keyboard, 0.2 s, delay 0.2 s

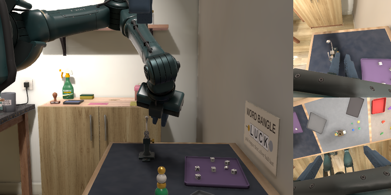R -5 -51 385, 0 100 0, -4 0 -100, 110. L 35 185 847, 2 71 70, 94 22 -25, 14. Base. Camera 1008, 0 14 99, 100 0 0

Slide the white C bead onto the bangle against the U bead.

L> d17 f4 s2 k4 e13 j10
